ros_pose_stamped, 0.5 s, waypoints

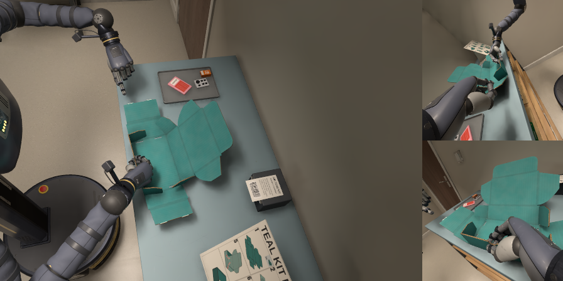R 415 -43 914, -14 75 -64, 98 19 1, 0, tips 15 40 123, 21 52 125, 4 52 125, -12 52 120, -27 50 109. L 411 258 970, 12 -23 -97, -22 94 -25, 0, tips 33 -78 95, 28 -107 124, 5 -40 64, -10 -38 59, -22 -38 55. Camera 429 -511 1873, 24 45 -86, 96 -25 14
right_pose: {position: {x: 0.4153, y: -0.0434, z: 0.9143}, orientation: {x: -0.576, y: -0.700, z: -0.272, w: 0.323}}
right_gripper: {position: 0.0000}
right_thumb: {thumb_x: 0.0154, thumb_y: 0.0398, thumb_z: 0.1233}
right_index: {index_x: 0.0211, index_y: 0.0524, index_z: 0.1247}
right_middle: {middle_x: 0.0041, middle_y: 0.0524, middle_z: 0.1251}
right_ring: {ring_x: -0.0124, ring_y: 0.0521, ring_z: 0.1202}
right_little: {little_x: -0.0271, little_y: 0.0500, little_z: 0.1087}
left_pose: {position: {x: 0.4113, y: 0.2582, z: 0.9696}, orientation: {x: -0.117, y: 0.985, z: -0.122, w: 0.044}}
left_gripper: {position: 0.0000}
left_thumb: {thumb_x: 0.0330, thumb_y: -0.0782, thumb_z: 0.0949}
left_index: {index_x: 0.0282, index_y: -0.1074, index_z: 0.1236}
left_middle: {middle_x: 0.0051, middle_y: -0.0400, middle_z: 0.0640}
left_ring: {ring_x: -0.0103, ring_y: -0.0376, ring_z: 0.0590}
left_little: {little_x: -0.0223, little_y: -0.0376, little_z: 0.0551}

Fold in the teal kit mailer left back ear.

right_pose: {position: {x: 0.4172, y: -0.0383, z: 0.9133}, orientation: {x: -0.606, y: -0.674, z: -0.282, w: 0.315}}
right_thumb: {thumb_x: 0.0174, thumb_y: 0.0663, thumb_z: 0.1103}
right_index: {index_x: 0.0198, index_y: 0.0392, index_z: 0.1186}
right_middle: {middle_x: 0.0051, middle_y: 0.0445, middle_z: 0.1201}
right_ring: {ring_x: -0.0120, ring_y: 0.0498, ring_z: 0.1192}
right_little: {little_x: -0.0261, little_y: 0.0487, little_z: 0.1083}
left_pose: {position: {x: 0.5183, y: 0.2285, z: 0.9701}, orientation: {x: -0.087, y: 0.994, z: -0.064, w: 0.019}}
left_thumb: {thumb_x: 0.0333, thumb_y: -0.0780, thumb_z: 0.0954}
left_index: {index_x: 0.0287, index_y: -0.1109, index_z: 0.1214}
left_middle: {middle_x: 0.0051, middle_y: -0.0397, middle_z: 0.0642}
left_ring: {ring_x: -0.0103, ring_y: -0.0376, ring_z: 0.0587}
left_little: {little_x: -0.0221, little_y: -0.0377, little_z: 0.0549}
